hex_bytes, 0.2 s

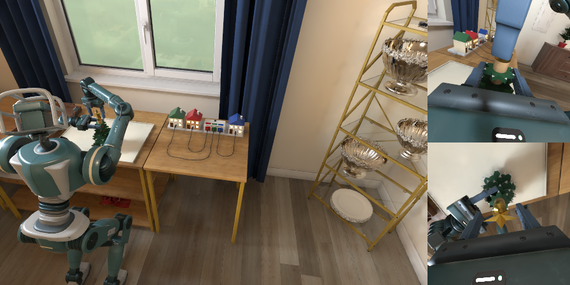R -668 891 1331, 1 100 0, 98 -1 -22, 73. L -665 955 1332, 100 8 2, 2 -1 -100, 58. Base. Camera 1147, 3 63 78, 100 -4 0

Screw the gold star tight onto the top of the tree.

80880280980A7F5329A1E80080080080080080094D800800800
